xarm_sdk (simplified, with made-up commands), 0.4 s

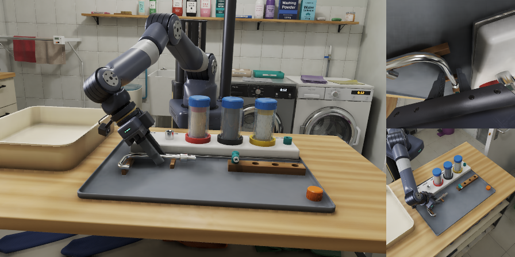R 623 -244 23, 16 59 -79, -97 26 0, 29. Camera 1370 -334 318, -93 22 -28, 22 98 3
arm.set_servo_cartesian([623.3, -243.7, 23.0, -180.0, 37.9, -105.0])
arm.set_gripper_position(226)

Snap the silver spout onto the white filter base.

arm.set_servo_cartesian([623.0, -243.5, 23.1, -180.0, 37.9, -105.1])
arm.set_gripper_position(2)
